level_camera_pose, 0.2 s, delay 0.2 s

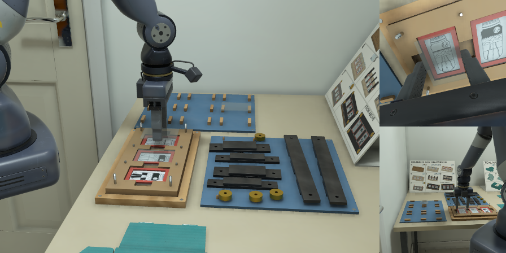R -74 435 988, -1 100 0, -11 0 -99, 55. Base. Camera 480, -1 40 92, 100 2 0
R482609497499600500489500401055 B500500500

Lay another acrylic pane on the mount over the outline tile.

R482611497499600500489500401051
